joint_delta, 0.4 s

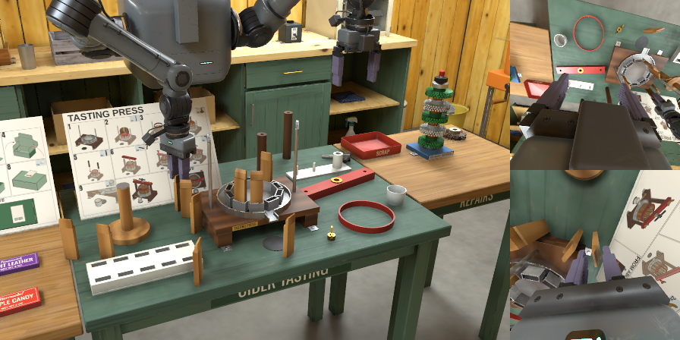R joints 114 18 -128 131 -53 0 78, 319 -104 890, 0 0 -100, -89 -45 0, 30. L joints 145 32 -140 89 -78 44 131, 518 315 1175, 0 0 -100, 0 -100 0, 94. Torso joints 549. Base. Camera 1594 -433 1518, -83 36 -42, 40 92 1

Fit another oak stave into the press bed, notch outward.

R496501501499497497498470 L500500500500501499501500 T501
